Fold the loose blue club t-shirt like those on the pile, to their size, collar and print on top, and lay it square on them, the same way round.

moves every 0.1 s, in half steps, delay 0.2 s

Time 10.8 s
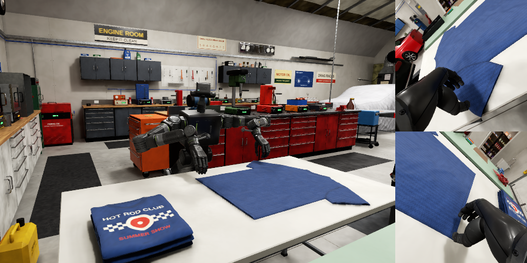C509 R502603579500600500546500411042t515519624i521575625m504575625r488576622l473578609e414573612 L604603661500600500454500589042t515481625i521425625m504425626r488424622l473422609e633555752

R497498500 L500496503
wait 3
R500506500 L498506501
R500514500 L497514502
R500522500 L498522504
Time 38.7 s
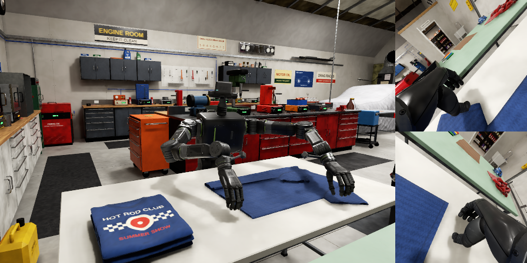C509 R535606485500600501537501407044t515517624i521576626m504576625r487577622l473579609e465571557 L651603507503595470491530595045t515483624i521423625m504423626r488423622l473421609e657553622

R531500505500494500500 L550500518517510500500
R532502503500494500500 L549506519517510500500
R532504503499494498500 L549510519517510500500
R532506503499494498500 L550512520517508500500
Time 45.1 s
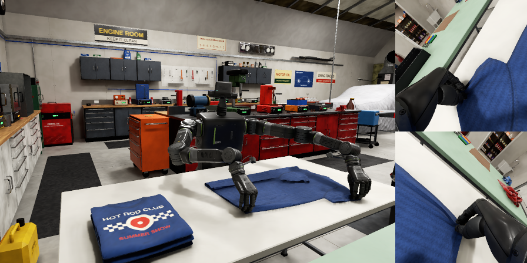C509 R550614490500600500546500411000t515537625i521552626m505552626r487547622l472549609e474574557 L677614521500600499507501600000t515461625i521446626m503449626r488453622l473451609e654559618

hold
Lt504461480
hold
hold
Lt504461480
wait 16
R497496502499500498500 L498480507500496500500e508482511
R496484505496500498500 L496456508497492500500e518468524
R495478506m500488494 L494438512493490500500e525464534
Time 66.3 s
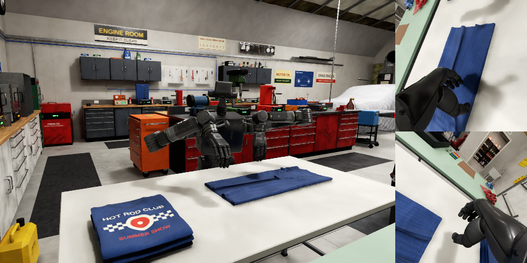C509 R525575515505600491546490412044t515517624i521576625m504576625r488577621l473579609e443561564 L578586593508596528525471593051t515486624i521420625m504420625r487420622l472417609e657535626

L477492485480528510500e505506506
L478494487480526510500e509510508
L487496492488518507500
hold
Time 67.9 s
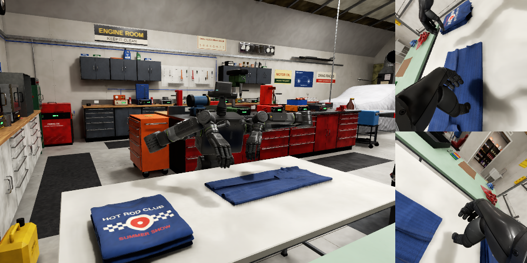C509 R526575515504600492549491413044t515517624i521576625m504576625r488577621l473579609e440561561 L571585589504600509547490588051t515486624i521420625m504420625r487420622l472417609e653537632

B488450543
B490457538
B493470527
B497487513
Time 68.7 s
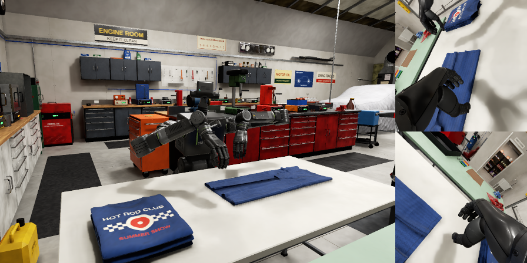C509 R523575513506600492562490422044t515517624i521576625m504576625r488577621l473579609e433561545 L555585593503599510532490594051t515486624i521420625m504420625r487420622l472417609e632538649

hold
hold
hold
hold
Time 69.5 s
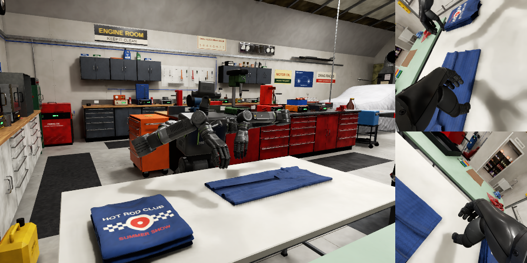C509 R522575513506600492562490422044t515517624i521576625m504576625r488577621l473579609e432561546 L555585593503599510532490594051t515486624i521420625m504420625r487420622l472417609e632537648

R522514523517500490500e502502499
R528520531524502485500e500502500
R533522538530504483500e503506500
R537526547537504480500e503510500
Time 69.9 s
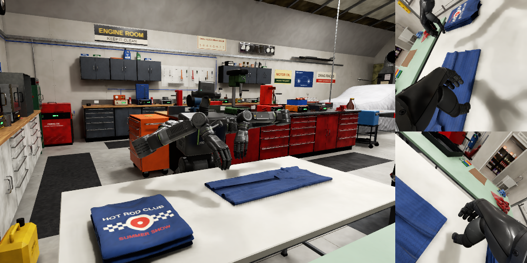C509 R526578517512599503561495421044t515517624i521576625m504576625r488577621l473579609e433562545 L555585593503599510532490594051t515486624i521420625m504420625r487420622l472417609e632537648

R542526554543506478500e504512499
R547526560551510475500e504516499
R549522566558512474500e506516501
R549518570565516474500e506518501
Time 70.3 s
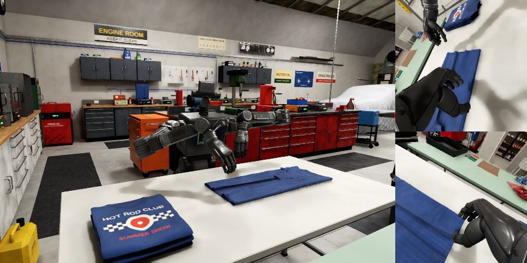C509 R535583528527592528558508419044t515517624i521576625m504576625r488577621l473579609e434565545 L555585593503599510532490594051t515486624i521420625m504420625r487420622l472417609e632537648

R549512570574520475500e506518501
R550508568582524477500e508522501
R549500563589528479500e507522502
R548492554597532483500e507522502
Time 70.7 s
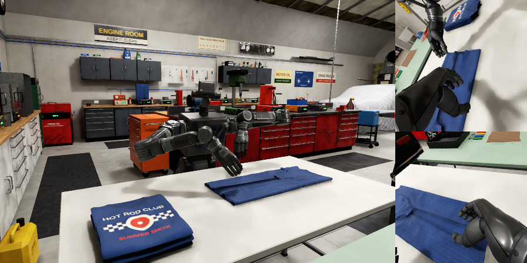C509 R544586542544568559553533422044t515517624i521576625m504576625r488577621l473579609e434567546 L555585593503599510532490594051t515486624i521420625m504420625r487420622l472417609e632537648

R547480540601534485500e508520501
R547460520603536484500e511516502
R549442499603538484500e514510499
R546434478604538486500e515504497
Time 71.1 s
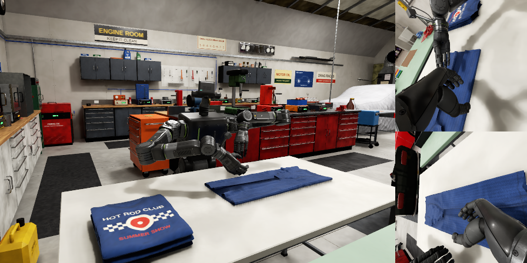C509 R557581554567506574544577454044t515517624i521576625m504576625r488577621l473579609e436572546 L555585593503599510532490594051t515486624i521420625m504420625r487420622l472417609e632537648

R543438461608540488500e516504495
R537448443610540491500e518504497
R532462429616540492500e518504497
R525480417617540493500e518502497
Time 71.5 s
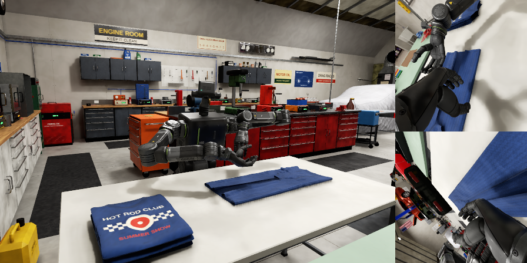C509 R566569548581460543545589499044t515517624i521576625m504576625r488577621l473579609e439573545 L555585593503599510532490594051t515486624i521420625m504420625r487420622l472417609e632537648

R521492407618542495500e519500496
R516486404611540492500e521492495
R510474403603540488500
R506466406599540486500
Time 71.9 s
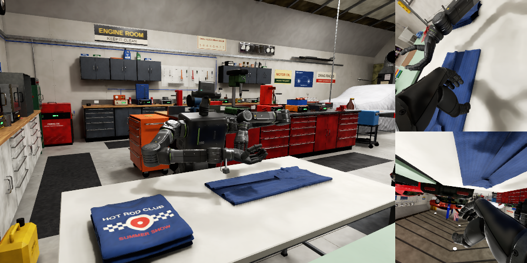C509 R573563526581450467559559556044t515517624i521576625m504576625r488577621l473579609e444572544 L555585593503599510532490594051t515486624i521420625m504420625r487420622l472417609e632537648

R500474416598540488500
R497486428598538488500e526468491
R496500444594534490500e525474494
R495510459596532492500e525472494
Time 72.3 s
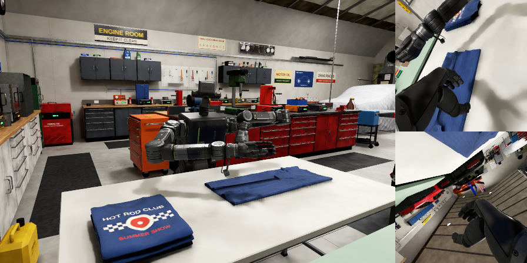C509 R573559505561486422579509561044t515517624i521576625m504576625r488577621l473579609e449566543 L555585593503599510532490594051t515486624i521420625m504420625r487420622l472417609e632537648

R493514478595532494500e524466495
R492520496592530497500
R492520509587528500500
R486528515579524506500
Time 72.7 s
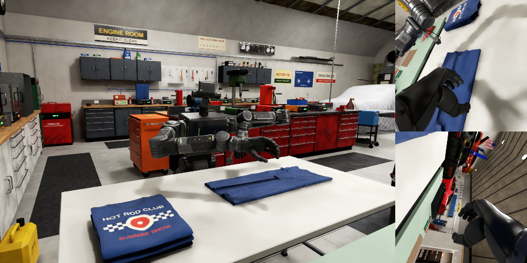C509 R572564497545534417589474537044t515517624i521576625m504576625r488577621l473579609e453561542 L555585593503599510532490594051t515486624i521420625m504420625r487420622l472417609e632537648

R473538510563520518500
R456552500547512530500
R443558497534500539500
R438556501530490540500
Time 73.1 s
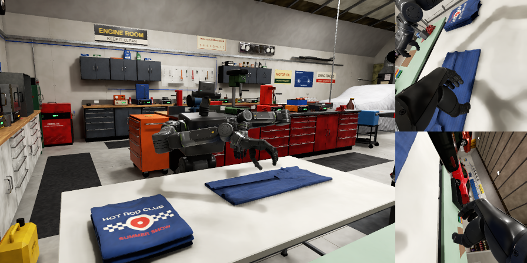C509 R567573499525579445596471501044t515517624i521576625m504576625r488577621l473579609e457554541 L555585593503599510532490594051t515486624i521420625m504420625r487420622l472417609e632537648

R443546510528484534500
R448536521529480529500
R453526527528476524500
R460518530526474518500e503498500
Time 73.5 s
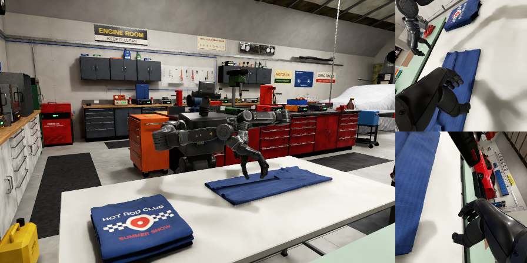C509 R554585500505593464600496505044t515517624i521576625m504576625r488577621l473579609e456554541 L555585593503599510532490594051t515486624i521420625m504420625r487420622l472417609e632537648

R464510529525474514500e503494500
R467502529524474509500e503494500
R474498529522476506500e501498502
R479494525518478501500e503498500
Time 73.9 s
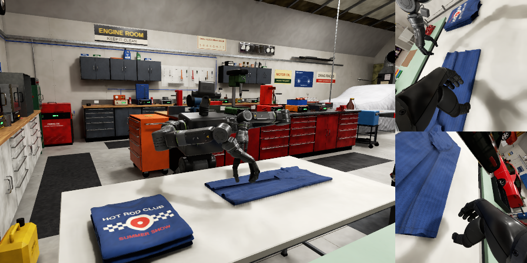C509 R547589506499598480598506521044t515517624i521576625m504576625r488577621l473579609e456553541 L555585593503599510532490594051t515486624i521420625m504420625r487420622l472417609e632537648

R481492521516480501500e503500500
R484490519514482499500e501498502
R487490517512486499500
R490492513509490498500
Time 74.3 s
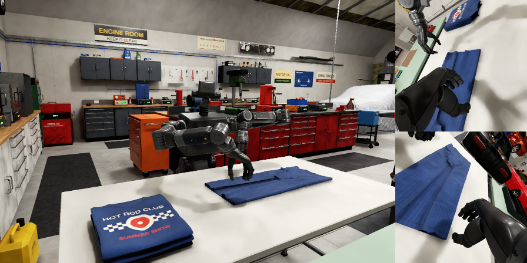C509 R542589512499600493593504538044t515517624i521576625m504576625r488577621l473579609e456553541 L555585593503599510532490594051t515486624i521420625m504420625r487420622l472417609e632537648

R493494510504492499500
hold
R498496504
R500498503500500500500
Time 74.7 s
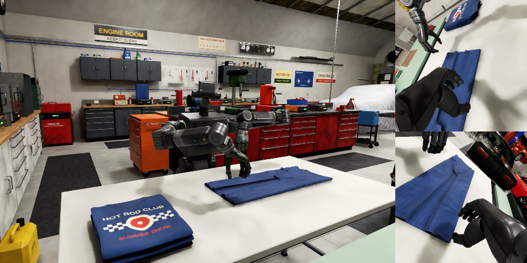C509 R540587514500600500589500546044t515517624i521576625m504576625r488577621l473579609e456553541 L555585593503599510532490594051t515486624i521420625m504420625r487420622l472417609e632537648

R498498501
hold
Ri500501500m500501500r500501500
R500500503t500496500i500504500m500504500r500504500l500504500 L485502486498508501500
R501504502 L464506462498522501500
R501508502 L450510445497532502500
R500510500 L446512440497534502500
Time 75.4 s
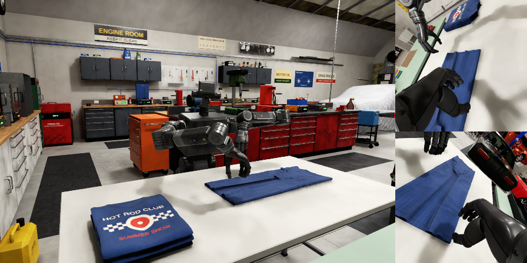C509 R540587515500600500589500546046t515517624i521577625m504577625r487578621l473580609e456553541 L554585592503600509534490594051t515486624i521420625m504420625r487420622l472417609e631538646

R500512503 L448512444495534504500
R500512503 L452512448495532504500e468514447
R501512504 L456514453494530502500
R502510503502500499500 L458514456496526501500
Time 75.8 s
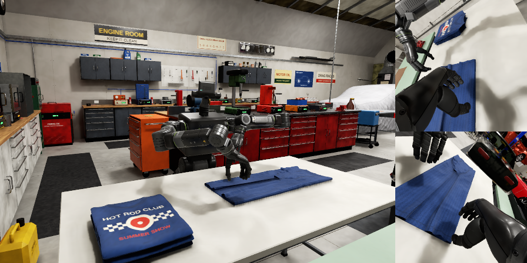C509 R540590514500600500589500546051t515513624i521580625m504580625r487580621l473583609e456554541 L542588578503600506558493581051t515486624i521420625m504420625r487420622l472417609e624542630

R502512503 L460516460497524502500
R501512502 L463516463497522502500
R501514502 L466516468497520502500
R501514502 L468516474497518502500
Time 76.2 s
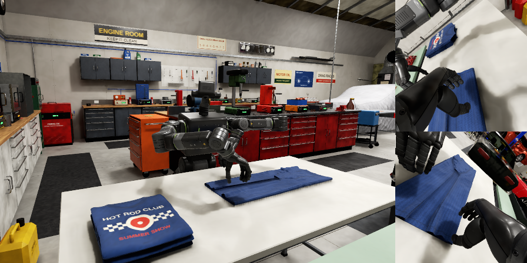C509 R540593515500600501589499546051t515513624i521580625m504580625r487580621l473583609e456556541 L534592569503600504572495569051t515486624i521420625m504420625r487420622l472417609e618546621

R500514503 L473516480497516502500
R501514504 L475518483497516502500
R502516503 L477518485500514503500
R501518502 L477520485500512503500
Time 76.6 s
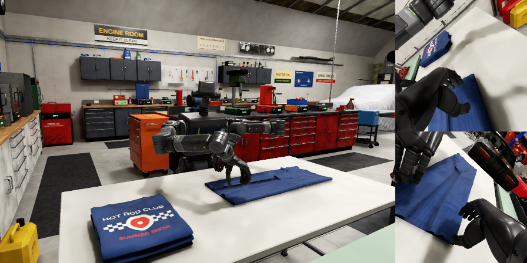C509 R540596515500600501589499546051t515513624i521580625m504580625r487580621l473583609e456557541 L528595564503600502580497560051t515486624i521420625m504420625r487420622l472417609e614549617

R501518502 L479520485498510501500
R501518502 L482522489498510501500
R502518503e503504500 L483522490498510501500e485514486
R501520504 L484524492498508501500
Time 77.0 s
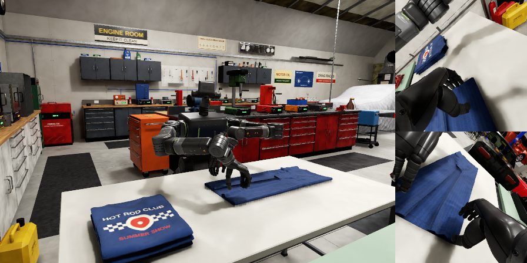C509 R541601514500600501589499546051t515513624i521580625m504580625r487580621l473583609e456560542 L523600560501600501585498552051t515486624i521420625m504420625r487420622l472417609e609554612

R500520503 L486522495498506501500
R500522503 L489524498498506501500
R501516502 L494518499
R502506503
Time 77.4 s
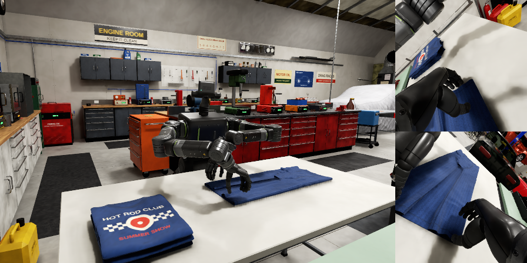C509 R541605515500600501589499546051t515513624i521580625m504580625r487580621l473583609e456561542 L520605558501600500588499548051t515486624i521420625m504420625r487420622l472417609e607556610

hold
hold
hold
hold
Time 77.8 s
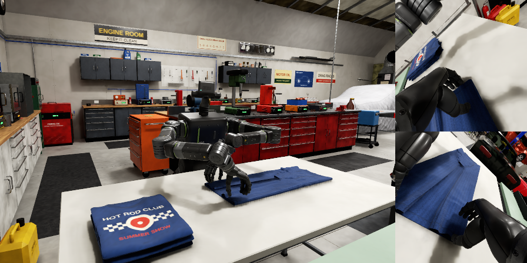C509 R541607515500600501589499546051t515513624i521580625m504580625r487580621l473583609e456562542 L519607557500600500589500546051t515486624i521420625m504420625r487420622l472417609e606558610

hold
hold
R502498503 L501496502
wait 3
R501502504 L501504502
R502508503 L501510502
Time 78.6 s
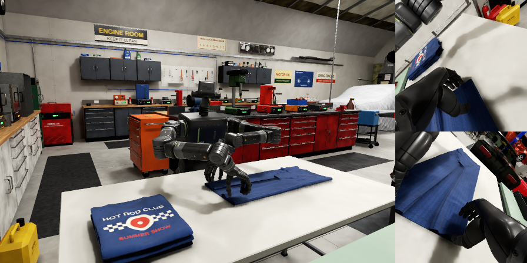C509 R541607515500600501589499546051t515513624i521580625m504580625r487580621l473583609e456562542 L519607557500600500589500546051t515486624i521420625m504420625r487420622l472417609e606558610

R502514503 L500516503
R504516505 L501516504
R504518505 L501518504
R504516505 L500518503
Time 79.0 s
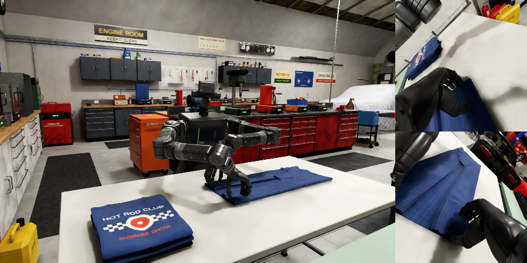C509 R541610515500600501589499546051t515513624i521580625m504580625r487580621l473583609e456564542 L519610557501600500589500546051t515486624i521420625m504420625r487420622l472417609e606560610

R502514503 L501516502
R502512503 L501510502
L501506502
hold
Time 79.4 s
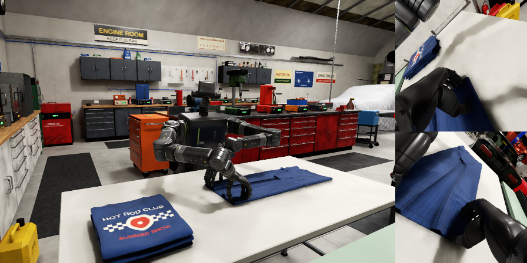C509 R542613515500600501589499546052t515513624i521580625m504580625r487580621l473583609e457566542 L519613557500600500589500546051t515486624i521420625m504420625r487420622l472417609e606562610

Ri500501500
Rm500501500
L502504503500500500500m499499500
Ri500502500 Lt501501501
Rt500501501m500501501
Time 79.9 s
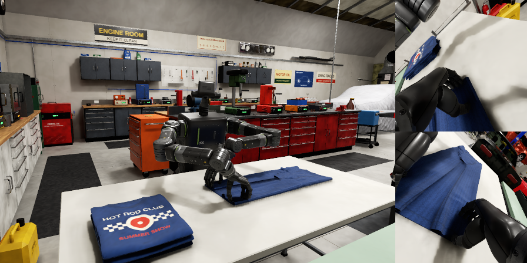C509 R542614515501600501589499546052t515513624i521579625m504580625r487580621l473583609e457566542 L519613557500600500589500546051t515486624i521420625m504420625r487420622l472417609e606562610

Rt500506500i500495500m500496500r500495500l500495500 Lt500495500i500505500m500504500r500505500l500504500
R502504503i500495500 L505504504
R505506504i500495500m500495500r500495500l500495500 L506504505m500504500r500505500l500504500
R506506505t500504500i500495500m500496500r500495500l500495500 L508506507t500495500i500505500m500504500r500505500l500504500
R505506506t500504500i500495500m500496500r500495500l500495500 L508506507m500504500r500505500l500504500
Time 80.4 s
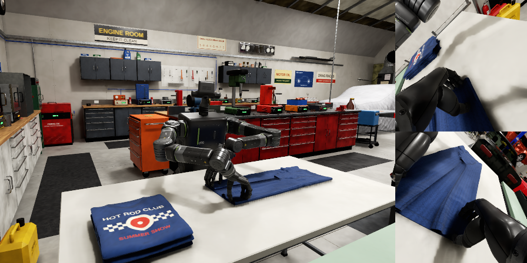C509 R542613515501600501589499546046t515516624i521577625m504577625r487577621l473579609e457566542 L519614557500600499589501546047t515485624i521423625m504422625r487423622l472420609e606562610

R504506505i500495500m500496500r500495500l500495500 L508506504t501496500i500504500m500504500r500505500l500504500
R505506504t501504500i500495500m500496500r500495500l500495500 L508506504t501496500i500504500m500504501r500505500l500505500
R505506504t501504500i500495500m500496500r500495500l500495500 L509506506t500496500i500504500m500504501r500505500l500505500
R504506505t500505500i500495500m500496501r500495500l500495500 L508506507t500496500i500504500m500504500r500505500l500505500
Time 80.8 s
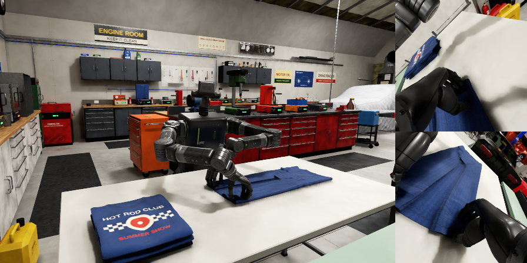C509 R543614516501600501589499546039t514518624i521572625m504572625r488571621l473573609e458566542 L520614558500600499589501546039t515480624i521427625m504427625r488429622l472425609e607562611

R502506503t500505500i500495500m500496501r500495500l500495500 L508506507t500496500i500504500m500505500r500505500l500505500
R504506505t500505500i500495500m500496500r500495500l500495500 L509506506t500496500i500504500m500505500r500505500l501506500
R504506505t500505500i500495500m500495500r500495500l500495500 L509506506t500496500i500504500r500505500l501506500
R504506505t500505500i500494500m500495500r500495500l500495500 L508506507t500496500i500504500m500504500r500505500l500506500
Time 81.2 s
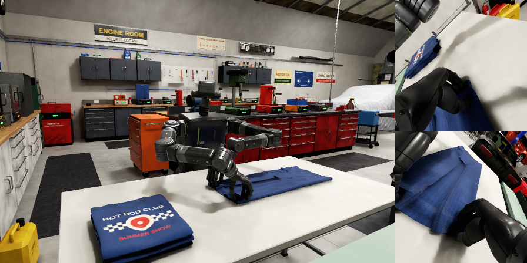C509 R545613517501600501589499546029t515523624i521566625m504567625r488564622l472566609e459566542 L521614558500600499589501546028t515475624i521432625m504432625r488436622l472432609e608563612

R502506503t500506500i500494500m500495500r500495500l500495500 L508506507t500496500i500504500m500504500r500505500l500506500
R502506503t500506500i500494500m500495500r500495500l500495500 L508506507t500496500i500504500m500504500r500505500l500506500
R504508505t500506500i500493500m500495500r500495500l500495500 L508506504t500496500i500504500m500504500r500505500l500506500
R504508505t500507500i500493500m500495500r500495500l500495500 L508506504t500496500i500504500m500504500r500505500l500506500
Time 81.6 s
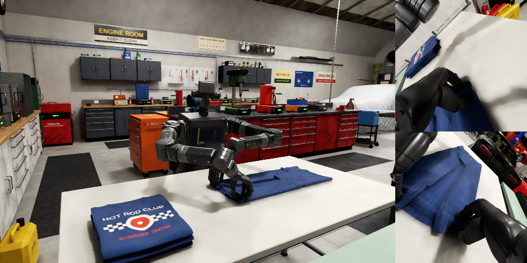C509 R546613517501600501589499546020t515526625i521562626m504562625r488559622l472561609e459566542 L522614559500600499589501546020t515471624i521436625m504436625r487441622l472439609e609563613

R504508505t500508499i500492499m500495500r500495500l500495500 L509506506t500495500i500504500m500504500r500506500l500506500e505496504
Rt500509499i500491499m500495500r500494500l500494500 Lt500495500i500505500m500504500r500506500l500506500
Rt500503499i500496499m500494500r500494500l500494500 Lt500495500i500505500m500504500r500506500l500505500
R498508501m500494500r500495499 Lt500494500i500506500m500505500r500505499
